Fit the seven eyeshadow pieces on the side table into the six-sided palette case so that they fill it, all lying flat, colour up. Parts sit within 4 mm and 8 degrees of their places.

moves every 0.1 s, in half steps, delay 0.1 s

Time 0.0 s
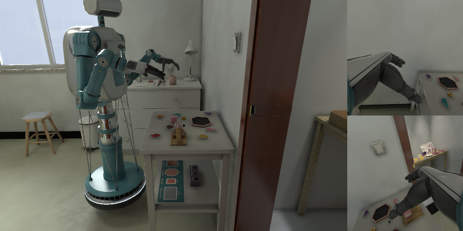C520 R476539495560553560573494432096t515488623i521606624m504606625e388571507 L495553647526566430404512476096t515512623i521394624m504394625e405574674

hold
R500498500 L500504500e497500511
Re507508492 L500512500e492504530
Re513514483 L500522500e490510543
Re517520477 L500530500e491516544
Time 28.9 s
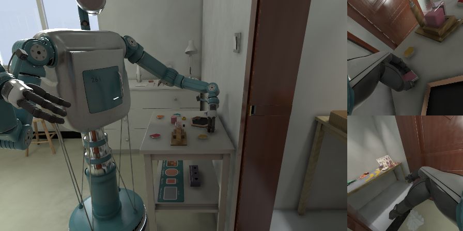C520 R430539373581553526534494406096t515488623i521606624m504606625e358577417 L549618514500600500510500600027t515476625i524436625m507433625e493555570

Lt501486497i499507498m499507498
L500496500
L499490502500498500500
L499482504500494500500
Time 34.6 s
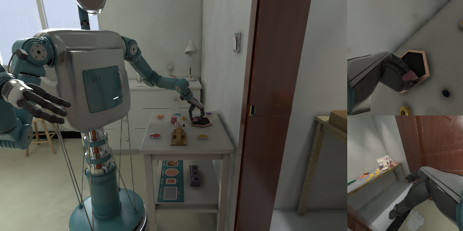C520 R430539373581553526534494406096t515488623i521606624m504606625e358576417 L531615548488599501401488496026t515476624i524435626m506433626e462561599

Lt500501500i500498500m500498500
Lt500501500i500497500m500497500
Lt500502500i500497500m500497500
Lt500505500i500493500m500495500
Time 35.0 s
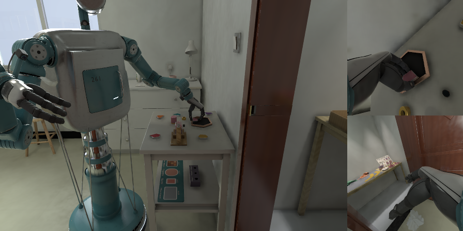C520 R430539373581553526534494406096t515488623i521606624m504606625e358576417 L531615548488599501401488496031t516477624i524433626m506431626e462561599

Lt500503500
Lt500501500
hold
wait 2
L496500499497500501500
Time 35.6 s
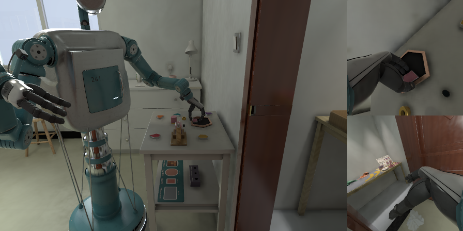C520 R430539373581553526534494406096t515488623i521606624m504606625e358576417 L531615548488599501401488496039t515480624i524426626m506426626e462561599

L492502497497500503500e502496507
L489502500
L490500503
hold
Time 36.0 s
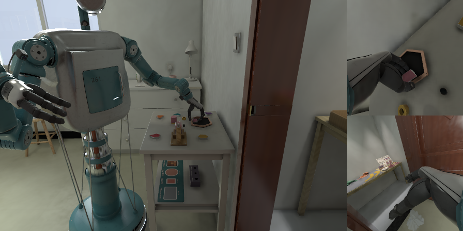C520 R430539373581553526534494406096t515488623i521606624m504606625e358577417 L530616547487599500401487496039t515480624i524426626m506426626e461560600

L500500500m500500499
hold
Lm500501499
hold
